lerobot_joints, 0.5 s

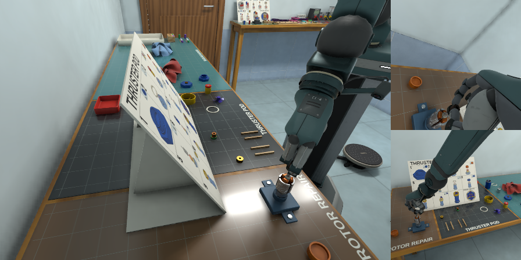R joints 1 41 100 -2 0, 689 8 100, 7 0 -100, 100 -1 7, 1, tips 16 35 106, 21 57 109, 7 46 61. Torso joints 660. Base. Camera 1003 28 370, -63 -50 -59, -63 77 2
{"j1.pos": 0.7, "j2.pos": 41.0, "j3.pos": 100.4, "j4.pos": -2.5, "j5.pos": 0.0, "grip.pos": 2, "thumb_x.pos": 16.3, "thumb_y.pos": 35.2, "thumb_z.pos": 105.7, "index_x.pos": 21.2, "index_y.pos": 57.5, "index_z.pos": 108.5, "middle_x.pos": 6.6, "middle_y.pos": 45.9, "middle_z.pos": 60.8, "t1.pos": 660.5, "forward.pos": 0.0, "left.pos": 0.0, "turn_left.pos": 0.0}

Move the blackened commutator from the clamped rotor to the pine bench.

{"j1.pos": 0.7, "j2.pos": 35.9, "j3.pos": 103.1, "j4.pos": -0.1, "j5.pos": -0.1, "grip.pos": 0, "thumb_x.pos": 17.9, "thumb_y.pos": 39.4, "thumb_z.pos": 104.2, "index_x.pos": 19.7, "index_y.pos": 50.4, "index_z.pos": 105.0, "middle_x.pos": 6.6, "middle_y.pos": 45.7, "middle_z.pos": 62.1, "t1.pos": 660.5, "forward.pos": 0.2, "left.pos": 0.0, "turn_left.pos": 0.0}
